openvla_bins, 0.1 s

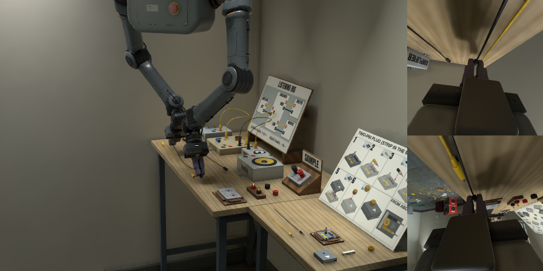R -14 149 2092, 19 92 -35, 95 -9 28, 10. L -153 31 2520, -21 50 84, -95 9 -30, 11. Base. Camera 1580, 0 -96 -27

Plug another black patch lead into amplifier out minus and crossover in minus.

129 117 130 145 132 128 1 130 118 126 123 124 118 0 128 128 128
